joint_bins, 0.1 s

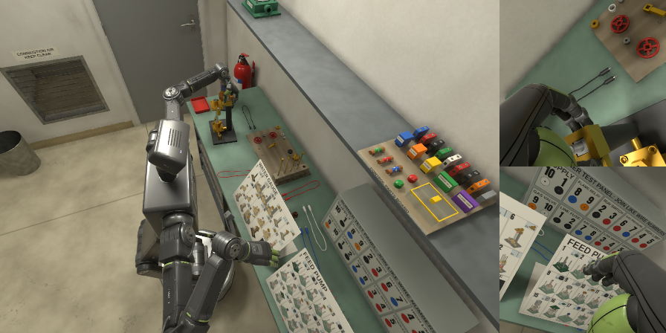R joints 27 93 18 138 -81 93 -132, 304 -314 1205, -1 0 -100, 100 1 -1, 96, tips 15 -12 123, 21 106 124, 4 106 125, -13 107 122, -28 104 102. L joints 78 96 -66 74 87 -83 -11, 319 674 1079, -33 1 -94, -92 -22 32, 33, tips 16 -23 124, 24 -69 125, 7 -72 125, -10 -43 56, -22 -42 51. Torso joints 471. Base. Camera 192 -593 2114, 13 59 -80, 99 -17 4

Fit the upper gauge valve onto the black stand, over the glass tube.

128 128 128 128 128 128 128 255 128 128 128 128 128 128 128 128 128 128 128 128 128 128 128 127 131 125 131 131 135 128 48 126 143 137 129 120 131 128 120 131 128 128 128 128 128 128 128 128 128 128
